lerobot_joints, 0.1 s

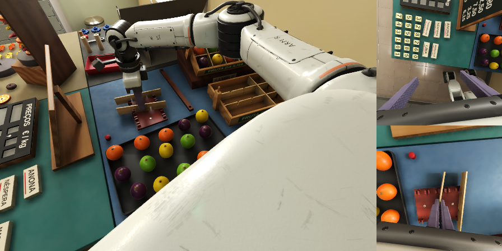R joints 86 29 -98 61 -89 79 -28, 591 -231 38, 0 0 -100, 87 -49 0, 3. L joints 129 58 -104 117 117 -98 59, 364 249 279, 0 0 -100, 0 -100 0, 128. Torso joints 350. Base. Head -42 52. Camera 126 -50 512, 46 -41 -79, -67 -74 0
{"right_j1.pos": 85.6, "right_j2.pos": 28.8, "right_j3.pos": -97.7, "right_j4.pos": 61.2, "right_j5.pos": -88.6, "right_j6.pos": 79.3, "right_j7.pos": -28.3, "right_grip.pos": 2, "left_j1.pos": 129.1, "left_j2.pos": 57.5, "left_j3.pos": -103.8, "left_j4.pos": 116.8, "left_j5.pos": 117.1, "left_j6.pos": -98.2, "left_j7.pos": 58.8, "left_grip.pos": 100, "t1.pos": 350.2, "forward.pos": 0.0, "left.pos": 0.0, "turn_left.pos": 0.0, "pan.pos": -42.0, "tilt.pos": 52.0}

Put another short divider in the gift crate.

{"right_j1.pos": 85.6, "right_j2.pos": 28.8, "right_j3.pos": -97.7, "right_j4.pos": 61.2, "right_j5.pos": -88.6, "right_j6.pos": 79.3, "right_j7.pos": -28.3, "right_grip.pos": 0, "left_j1.pos": 129.1, "left_j2.pos": 57.5, "left_j3.pos": -103.8, "left_j4.pos": 116.8, "left_j5.pos": 117.1, "left_j6.pos": -98.2, "left_j7.pos": 58.8, "left_grip.pos": 100, "t1.pos": 350.2, "forward.pos": 0.0, "left.pos": 0.0, "turn_left.pos": 0.0, "pan.pos": -41.8, "tilt.pos": 52.0}
